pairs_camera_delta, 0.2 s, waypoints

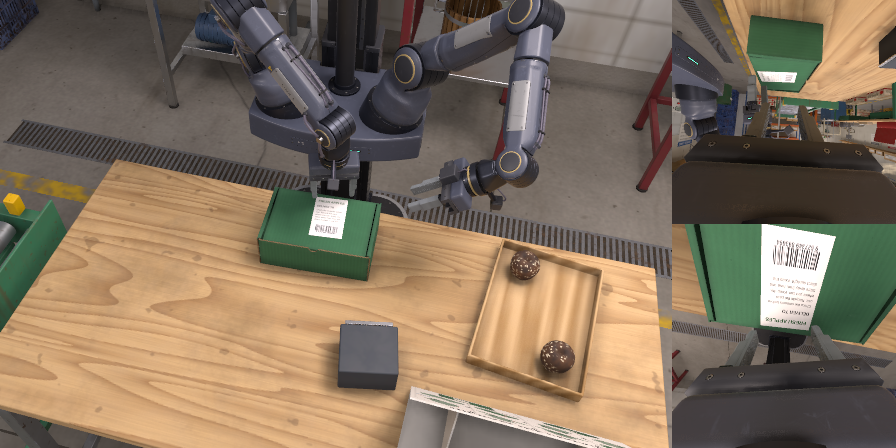R -7 -77 1524, -2 54 84, -100 5 -5, 76. L 170 -55 1379, -82 24 52, -18 75 -63, 40. Base. Camera 1246, 2 -64 -77

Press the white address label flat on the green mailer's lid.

R: position x=-1 y=+7 z=-6 rotation rx=-0.8 ry=-8.2 rz=-11.4 grip=+6 | L: position x=+0 y=+0 z=+0 | base forward=+0 left=+0 turn_left=+0.0
